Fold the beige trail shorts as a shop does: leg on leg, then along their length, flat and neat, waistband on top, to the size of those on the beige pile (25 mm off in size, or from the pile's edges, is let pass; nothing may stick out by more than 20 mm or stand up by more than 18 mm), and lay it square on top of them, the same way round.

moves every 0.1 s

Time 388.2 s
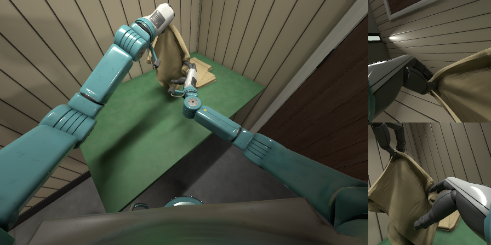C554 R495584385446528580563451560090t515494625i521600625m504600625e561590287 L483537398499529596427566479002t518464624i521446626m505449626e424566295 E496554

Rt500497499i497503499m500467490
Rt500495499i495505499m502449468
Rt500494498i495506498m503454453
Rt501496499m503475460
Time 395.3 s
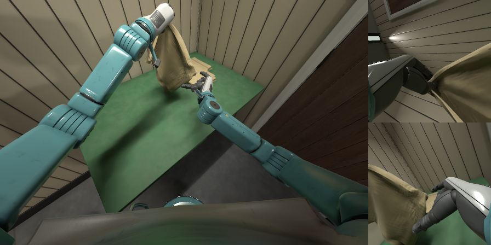C554 R511586374439525575575487565072t515488623i515605623m506544574e576595278 L483537398499529596427566479002t518464624i521446626m505449626e424566295 E496554

R523509509494501508500
R522509510494500508500
R514506506497500505500
R505502502
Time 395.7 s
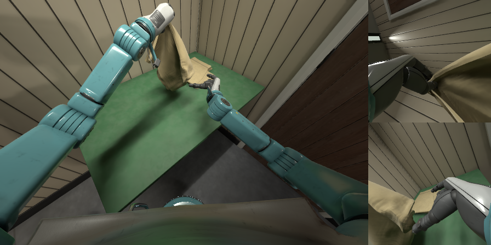C554 R519589378437524573576499565072t515488623i515605623m506544574e581594277 L483537398499529596427566479002t518464624i521446626m505449626e424566295 E496554

hold
hold
hold
hold
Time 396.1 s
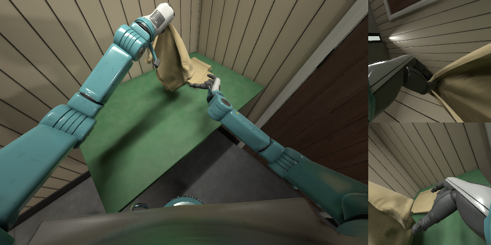C554 R520589378437524574576499565072t515488623i515605623m506544574e581594277 L483537398499529596427566479002t518464624i521446626m505449626e424566295 E496554

hold
hold
hold
hold
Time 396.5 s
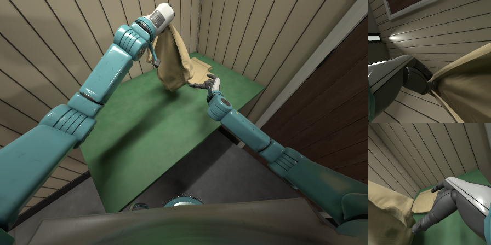C554 R520589378437524574576499565072t515488623i515605623m506544574e581594277 L483537398499529596427566479002t518464624i521446626m505449626e424566295 E496554

hold
hold
hold
hold
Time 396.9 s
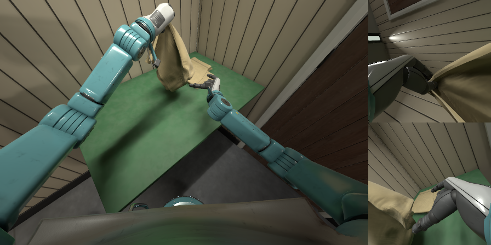C554 R520589378437524574576499565072t515488623i515605623m506544574e581594277 L483537398499529596427566479002t518464624i521446626m505449626e424566295 E496554

hold
hold
hold
hold
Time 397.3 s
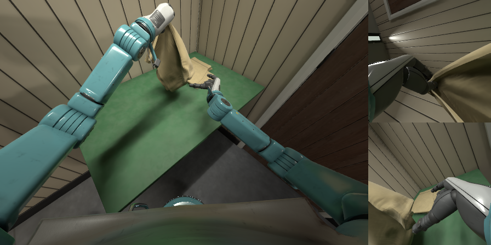C554 R520589378437524574576499565072t515488623i515605623m506544574e581594277 L483537398499529596427566479002t518464624i521446626m505449626e424566295 E496554

hold
hold
hold
hold
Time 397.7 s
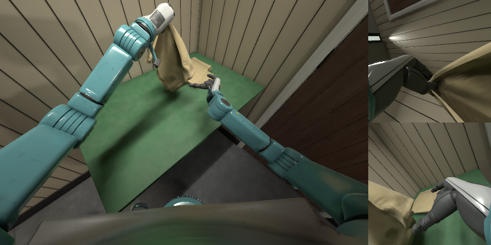C554 R520589378437524574576499565072t515488623i515605623m506544574e581594277 L483537398499529596427566479002t518464624i521446626m505449626e424566295 E496554

hold
hold
hold
hold
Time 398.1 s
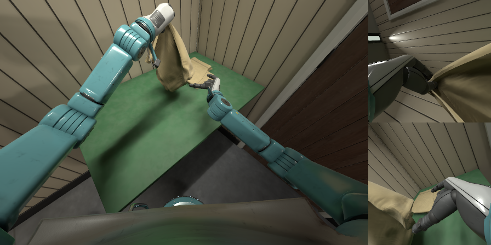C554 R520589378437524574576499565072t515488623i515605623m506544574e581594277 L483537398499529596427566479002t518464624i521446626m505449626e424566295 E496554

hold
hold
hold
hold
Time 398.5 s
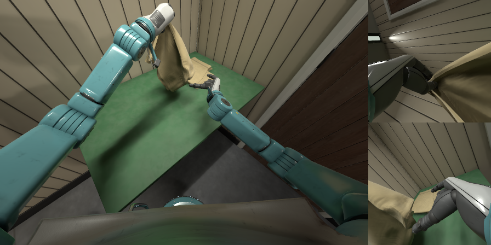C554 R520589378437524574576499565072t515488623i515605623m506544574e581594277 L483537398499529596427566479002t518464624i521446626m505449626e424566295 E496554

hold
hold
hold
hold
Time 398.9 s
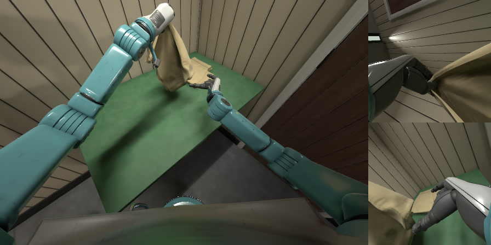C554 R520589378437524574576499565072t515488623i515605623m506544574e581594277 L483537398499529596427566479002t518464624i521446626m505449626e424566295 E496554

hold
hold
hold
hold
hold
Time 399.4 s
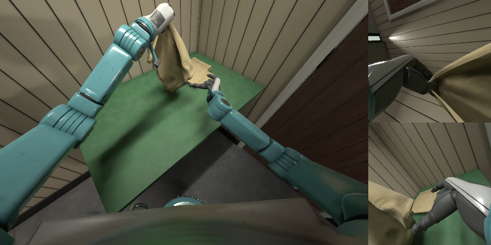C554 R520589378437524574576499565072t515488623i515605623m506544574e581594277 L483537398499529596427566479002t518464624i521446626m505449626e424566295 E496554

hold
hold
hold
hold
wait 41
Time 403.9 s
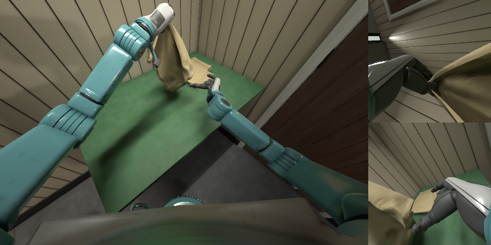C554 R520589378437524574576499565072t515488623i515605623m506544574e581594277 L483537398499529596427566479002t518464624i521446626m505449626e424566295 E496554

R502501500502500502500 L500491499
R504502500504500504500 L500482499
R505503500505500505500 L500478499
R505502500505500505500 L500479500
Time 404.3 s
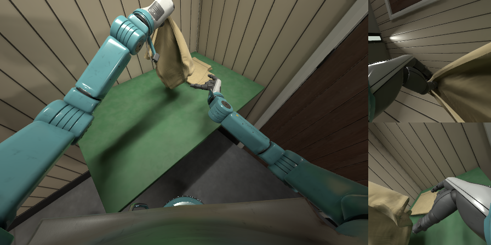C554 R521590378436518575576499565072t515488623i515605623m506544574e581596274 L483531398499529596427566479002t518464624i521446626m505449626e424562296 E496554

R504502500505500504500 L499478500
R504503499505500504500 L499478500500501501500
R505502500505500505500e492509488 L500479500
R505502500505500505500e489510487 L501479499
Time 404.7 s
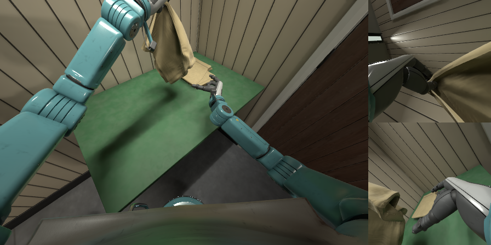C554 R523590378435508575576500565072t515488623i515605623m506544574e579599270 L482522398500529596427565480002t518464624i521446626m505449626e423555298 E496554

R505502500505500504500e488509488 L501479499
R505502500505500504500e488509488 L500479500
R505503500505501504500e486509488 L500479500
R504503500505501505500e485508489 L500479499
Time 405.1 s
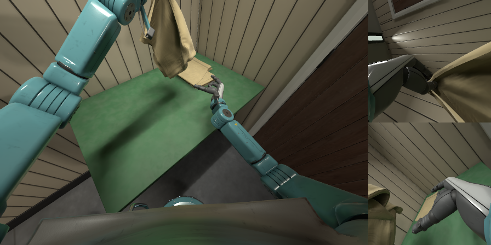C554 R525591378435499576576499565072t515488623i515605623m506544574e574603265 L483514398500529596427565480002t518464624i521446626m505449626e423549300 E496554

R504502500505500505500e486507490 L500478499
R504501500506500504500e484507490 L500479500
R504498501507500505500e467509486 L500479500
R504502500505500504500e453509482 L500481499
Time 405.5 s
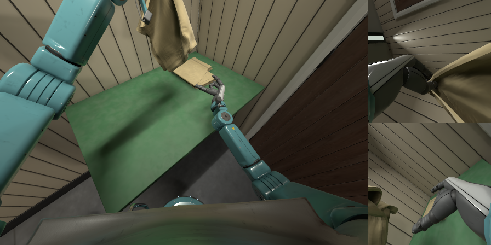C554 R527590379435487575576499565072t515488623i515605623m506544574e565606261 L483505398500529596427565480002t518464624i521446626m505449626e423542301 E496554

R503506498501500502500e465505486 L499487499
Re486501494
hold
hold
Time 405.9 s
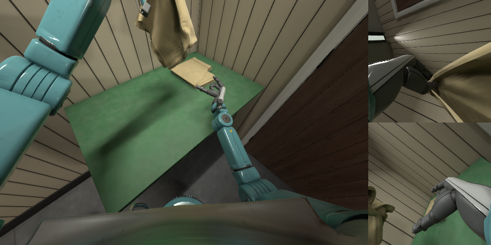C554 R528592378435485575576500565072t515488623i515605623m506544574e556607257 L483502398500529596427565480002t518464624i521446626m505449626e424540301 E496554

hold
hold
hold
hold
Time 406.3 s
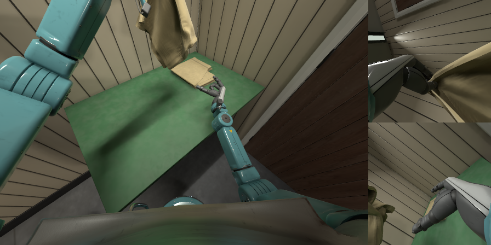C554 R528592378435485575576500565072t515488623i515605623m506544574e556607257 L483502398500529596427565480002t518464624i521446626m505449626e424540301 E496554

hold
hold
hold
hold
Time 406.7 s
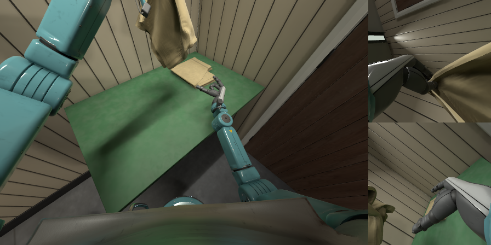C554 R528592378435485575576500565072t515488623i515605623m506544574e556607257 L483502398500529596427565480002t518464624i521446626m505449626e424540301 E496554

hold
hold
hold
hold
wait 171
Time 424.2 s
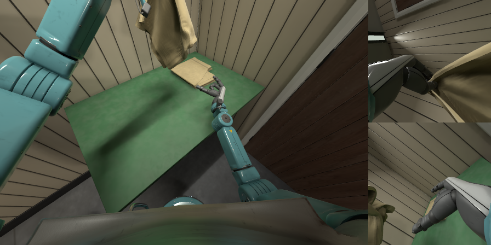C554 R528592378435485575576500565072t515488623i515605623m506544574e556607257 L483502398500529596427565480002t518464624i521446626m505449626e424540301 E496554

R502499500500499499500 L500499499
R512494500500495495500 L498499495500503500500
R523489500500490491500 L495499490500506500500
R528488500499487489500e577481514 L495499486501508500500
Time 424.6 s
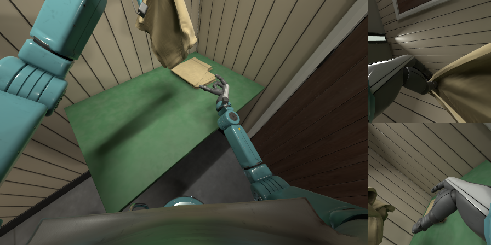C554 R532590378429490570571495570072t515488623i515605623m506544574e571606260 L482502396504529596426565483002t518464624i521446626m505449626e420539300 E496554

R527488500499486489500 L496500486501508500500
R525488500499486489500 L495500486500508500500
R525488500499487488500 L496499485500509500500
R523488499499487488500 L497500485500511500500
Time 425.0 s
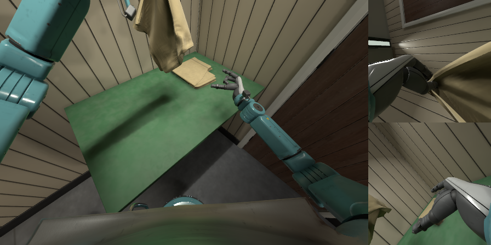C554 R542585378416504555554485583072t515488623i515605623m506544574e598592266 L480502390515529595424565492002t518464624i521446626m505449626e412539298 E496554

R519487499499487488500 L497500485500513500500
R515488498499487488500 L496501484499514500500
R512488497499486489500 L496502484499513499500
R509489497499487489500e523457512 L498502484500513499500
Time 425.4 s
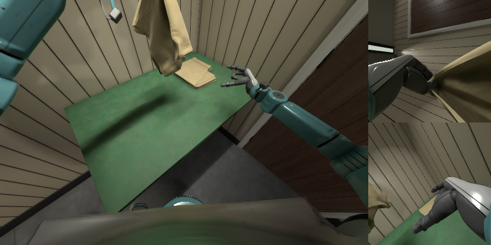C554 R549581376409520537533479592072t515488623i515605623m506544574e613575270 L479503383532529590424565506002t518464624i521446626m505449626e403534294 E496554

R507489497499488489500 L500503483500514500500
R506489497499488489500 L500504482500515500500
R506489496499487489500 L501504481500515500500
R505489496499487489500 L501505481500514500500
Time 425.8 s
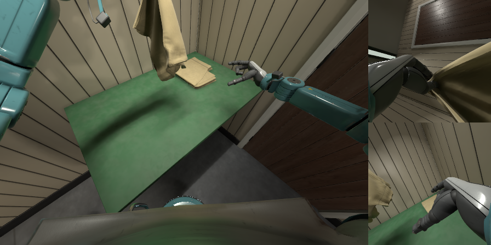C554 R551577374408535521513476596072t515488623i515605623m506544574e619558275 L480504375550529581427565521002t518464624i521446626m505449626e403542294 E496554

R505490497499488489500 L502506481500514500500
R504490497499488489500 L502507481500514500500t501469486
R504490497499488489500 L503508481500514500500
R503490498499488489500 L504508480500514499500
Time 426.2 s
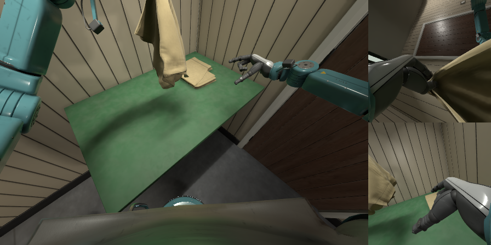C554 R554573372413549504492477597072t515488623i515605623m506544574e619548279 L481507367566529570433565536002t519463624i521445626m505449626e405548294 E496554

R502490498499488489500 L504509479501514499500i498523489m500513493e503509500
R502490498499488489500 L504510479501514500500e502507499
R502490498499488489500 L505510479500514500500
R501491498499487490500 L506511479499514500500t500469485
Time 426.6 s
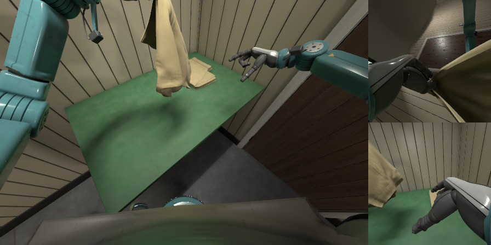C554 R555569371423562488471482594072t515488623i515605623m506544574e616542285 L484512357579528555442565549001t519463624i522445626m504449626e406552293 E496554

R501491499499488490500 L507511478500514500500
R500491499499488489500 L508512477500514500500
R499491498499488489500 L508512477500514500500
R499491499500488489500 L509513477500514500500
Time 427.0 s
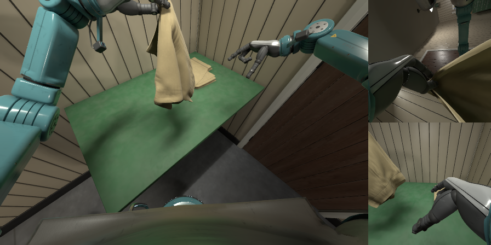C554 R556566369437573475452489587072t515488623i515605623m506544574e610537291 L487517347588529538453565560001t520463624i522445626m504449626e409556293 E496554

R499492500500488489500 L510513476500514500500
R498492500499487489500 L510513475500514500500e505508500
R498493499499488490500 L510513476500513500500e505507500
R498495500499493494500 L506508485500508500500
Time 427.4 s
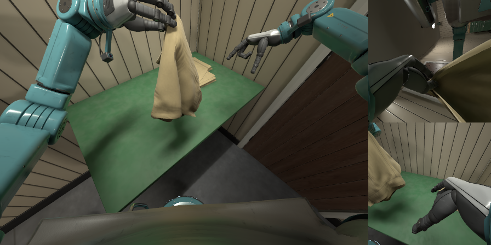C554 R556563369454581464436498577072t515488623i515605623m506544574e601531298 L492522336594529520466565568001t520463624i522445626m504449626e411560293 E496554

hold
R500500500500500499500 L500500499500501500500
hold
hold
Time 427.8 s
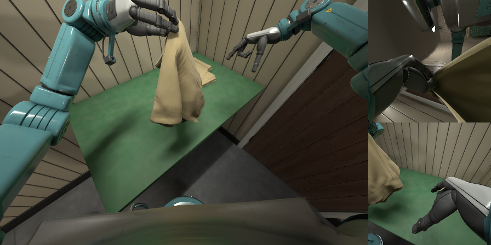C554 R556563369457582463435500576072t515488623i515605623m506544574e599530299 L492523334594529517468565569001t520463624i522445626m504449626e412560293 E496554

hold
hold
hold
hold
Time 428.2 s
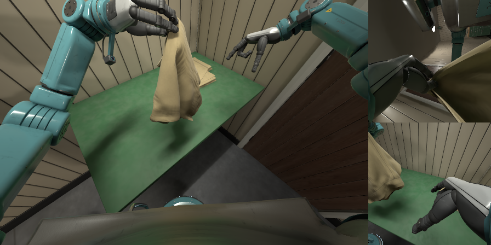C554 R556563369457582463435500576072t515488623i515605623m506544574e599530299 L492523335594529517468565569001t520463624i522445626m504449626e412560293 E496554

L500499500
hold
hold
hold
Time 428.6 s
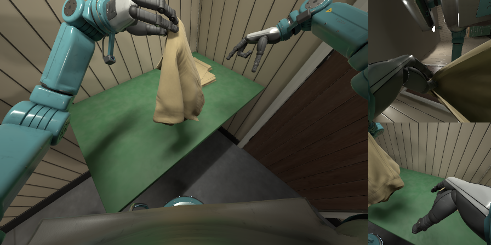C554 R556563369457582463435500576072t515488623i515605623m506544574e599530299 L492523335594529517468565569001t520463624i522445626m504449626e412560293 E496554

hold
hold
hold
hold
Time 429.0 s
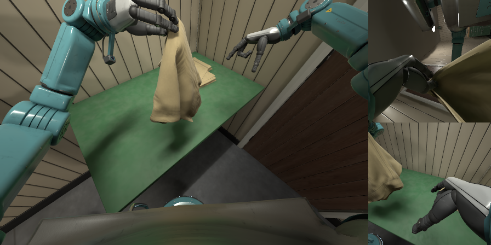C554 R556563369457582463435500576072t515488623i515605623m506544574e599530299 L492523335594529517468565569001t520463624i522445626m504449626e412560293 E496554

hold
hold
hold
hold
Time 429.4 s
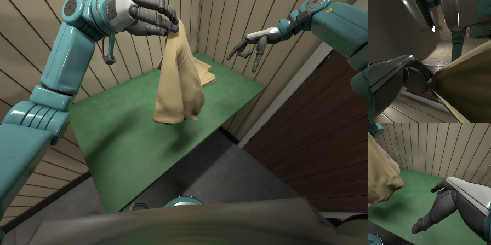C554 R556563369457582463435500576072t515488623i515605623m506544574e599530299 L492523335594529517468565569001t520463624i522445626m504449626e412560293 E496554

hold
hold
hold
hold
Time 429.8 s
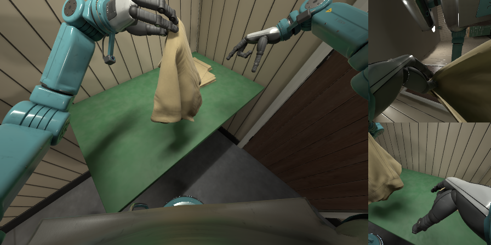C554 R556563369457582463435500576072t515488623i515605623m506544574e599530299 L492523335594529517468565569001t520463624i522445626m504449626e412560293 E496554

hold
hold
hold
hold
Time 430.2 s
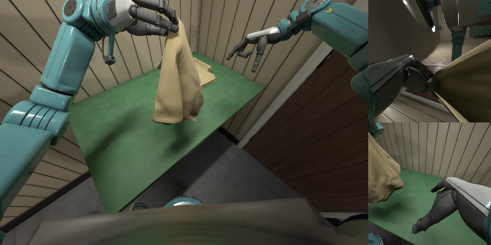C554 R556563369457582463435500576072t515488623i515605623m506544574e599530299 L492523335594529517468565569001t520463624i522445626m504449626e412560293 E496554

hold
hold
hold
hold
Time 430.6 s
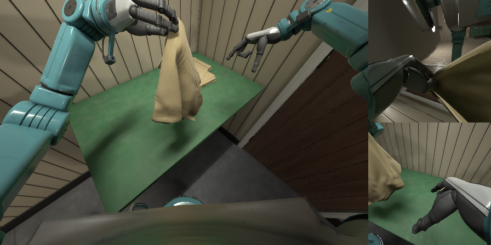C554 R556563369457582463435500576072t515488623i515605623m506544574e599530299 L492523335594529517468565569001t520463624i522445626m504449626e412560293 E496554

hold
hold
hold
hold
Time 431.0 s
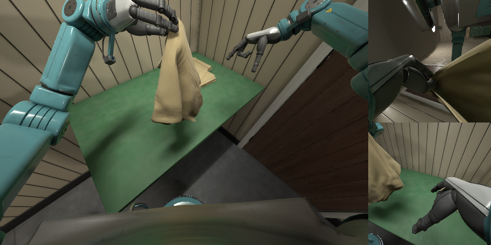C554 R556563369457582463435500576072t515488623i515605623m506544574e599530299 L492523335594529517468565569001t520463624i522445626m504449626e412560293 E496554

hold
hold
hold
hold
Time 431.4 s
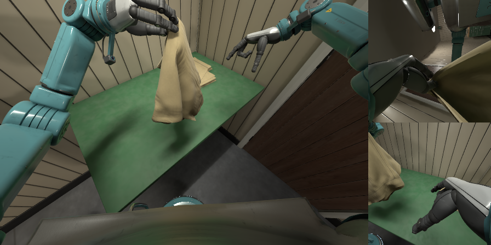C554 R556563369457582463435500576072t515488623i515605623m506544574e599530299 L492523335594529517468565569001t520463624i522445626m504449626e412560293 E496554

hold
hold
hold
hold
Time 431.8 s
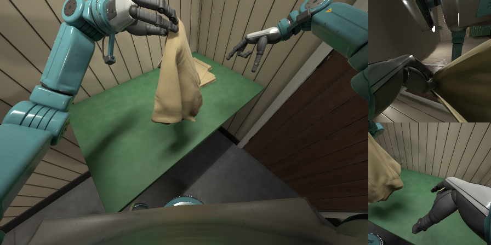C554 R556563369457582463435500576072t515488623i515605623m506544574e599530299 L492523335594529517468565569001t520463624i522445626m504449626e412560293 E496554

hold
hold
hold
hold
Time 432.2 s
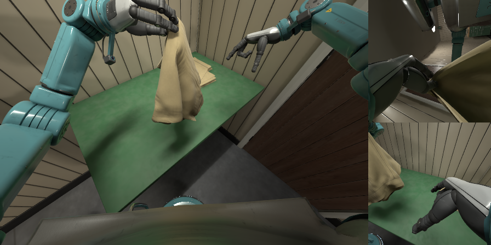C554 R556563369457582463435500576072t515488623i515605623m506544574e599530299 L492523335594529517468565569001t520463624i522445626m504449626e412560293 E496554

hold
hold
hold
hold
hold
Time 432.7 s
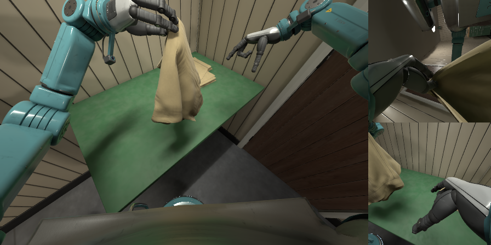C554 R556563369457582463435500576072t515488623i515605623m506544574e599530299 L492523335594529517468565569001t520463624i522445626m504449626e412560293 E496554

hold
hold
hold
hold
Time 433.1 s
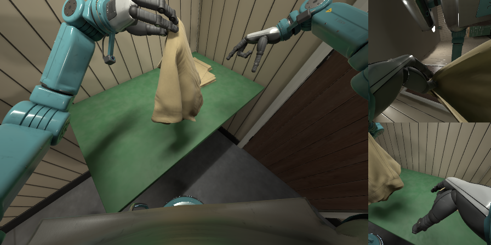C554 R556563369457582463435500576072t515488623i515605623m506544574e599530299 L492523335594529517468565569001t520463624i522445626m504449626e412560293 E496554

hold
hold
hold
hold
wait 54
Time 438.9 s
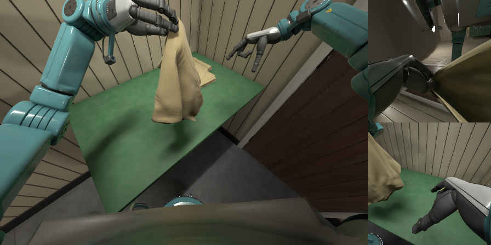C554 R556563369457582463435500576072t515488623i515605623m506544574e599530299 L492523335594529517468565569001t520463624i522445626m504449626e412560293 E496554

R487501497498499503500t500509501i500489502
R474502495496498505500t500510501
R467503495495498506500i500490501
R467502495494498506500t500507500i500494500
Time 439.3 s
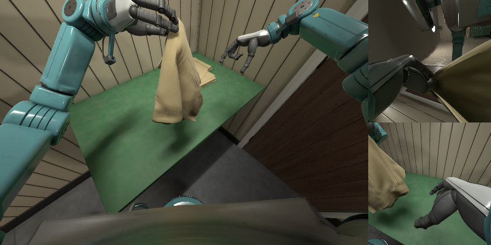C554 R545563367452577457433500574056t515498624i515594625m506544574e597532301 L492523335594529517468565569001t520463624i522445626m504449626e412560293 E496554

R467502495494498506500t500505501i500496501
R468502495495498506500t500512501i500490501m500500498
R468502495495498506500t500502500i500499500m500499500
R468502495495498506500
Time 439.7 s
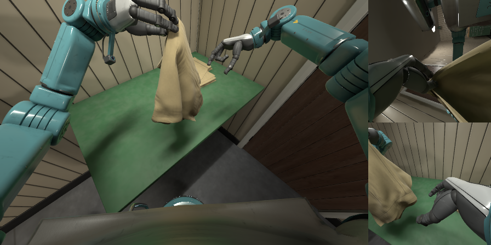C554 R531564365448569450431500572045t516505625i515588626m506543574e592535303 L492523335594529517468565569001t520463624i522445626m504449626e412560293 E496554

R468503495494498505500i500505499m500500501
R467502495494498505500
R467502495495499506500
R470502495495499506500
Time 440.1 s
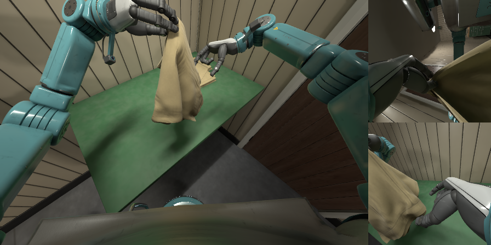C554 R517564362444560443429500570050t516502624i515592625m506544574e586538306 L492523335594529517468565569001t520463624i522445626m504449626e412560293 E496554

R482502497
R493501499
hold
hold
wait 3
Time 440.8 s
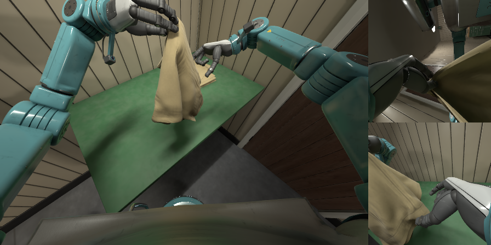C554 R514565362443558442429500570050t516502624i515592625m506544574e583539307 L492523335594529517468565569001t520463624i522445626m504449626e412560293 E496554

R502500495500506500500t500504500i500496500
R503500489501512500500t500508501i500491501m500500497e541489483
R503502486501515501500t500501500i500498500m499500500e543475479
R502503487500516501500m500500501e533469481
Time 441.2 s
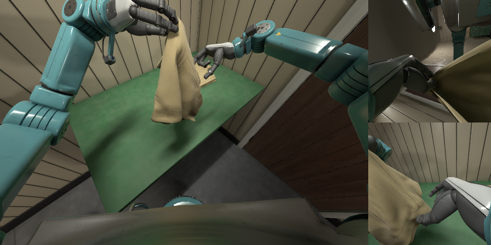C554 R514565359435558451439499579042t516507625i515586626m506544573e596534301 L492523335594529517468565569001t520463624i522445626m504449626e412560293 E496554

R500504489499516500500e523470484
R498504491499515500500e516473486
R497504493500510500500e509483491
R495505494e501492498
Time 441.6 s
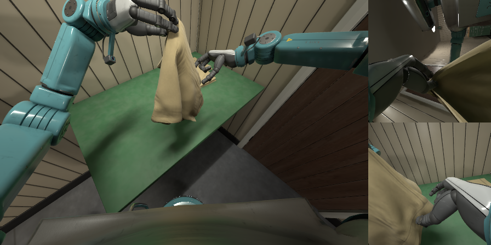C554 R513567355426558465457500590047t516504624i515589625m506544575e603524296 L492523335594529517468565569001t520463624i522445626m504449626e412560293 E496554

R493506495e498498501
R492506495e496499503
R491507496e494498504 L500500500
R491506498
